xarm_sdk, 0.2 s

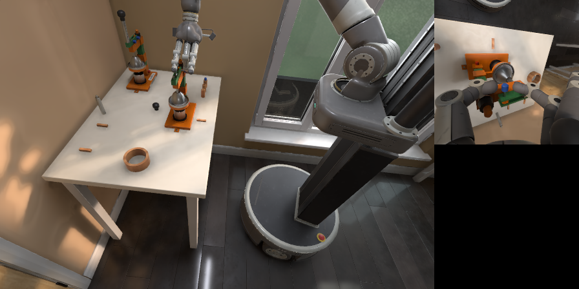R 676 56 998, -11 39 -91, -26 88 40, 27, tips 0 -29 158, 30 124 158, 0 22 160, -30 123 158. Base. Camera 312 767 1426, 19 -65 -74, -93 -35 8
arm.set_servo_cartesian([675.7, 56.4, 997.6, 156.1, 0.4, -163.3])
arm.set_gripper_position(152)
arm.move_thumb(0.0, -28.9, 157.6)
arm.move_index(30.3, 123.6, 158.0)
arm.move_middle(0.0, 21.7, 160.1)
arm.move_ring(-30.3, 123.1, 158.0)
base.move(0.0, 0.0, 0.0)

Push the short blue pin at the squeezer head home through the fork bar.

arm.set_servo_cartesian([663.4, 55.2, 997.5, 157.3, 0.3, -162.8])
arm.set_gripper_position(132)
arm.move_thumb(0.0, -24.8, 157.8)
arm.move_index(30.3, 124.5, 157.1)
arm.move_middle(0.0, 21.8, 160.0)
arm.move_ring(-30.3, 123.9, 157.3)
base.move(-0.2, 0.0, 0.0)
